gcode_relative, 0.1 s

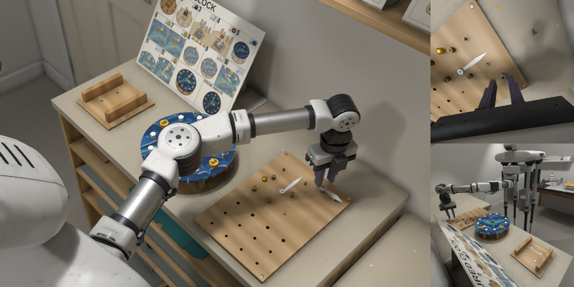R 869 -189 49, 0 0 -100, 84 -55 0, 25. Base. Camera 23 -420 1020, 58 39 -72, 57 -82 2

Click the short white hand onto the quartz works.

G4 P0
